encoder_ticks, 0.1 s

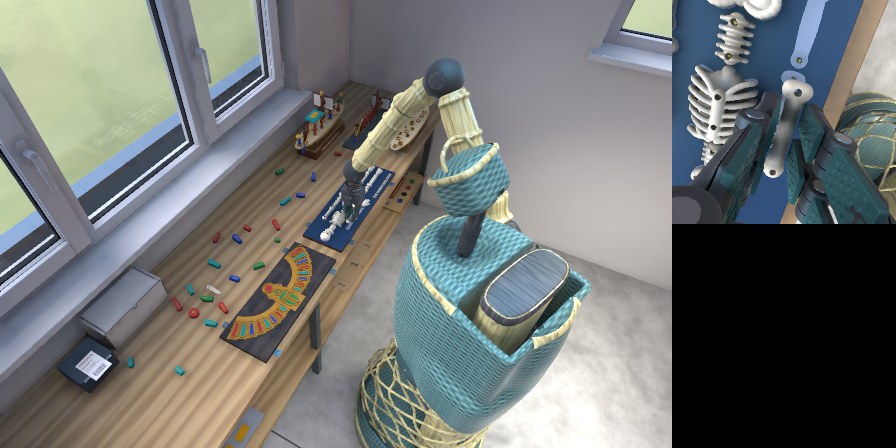R joints 144 4 18 121 -30 -28 108, 611 -98 60, 0 0 -100, -93 -37 0, 17. Torso joints 524. Base. Camera -314 748 1348, 52 -43 -73, -63 -78 1
3681,2092,2253,3428,1704,1733,3276,17,524,0,0,2048

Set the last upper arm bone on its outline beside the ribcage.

3673,2087,2250,3426,1704,1741,3277,12,524,0,0,2048
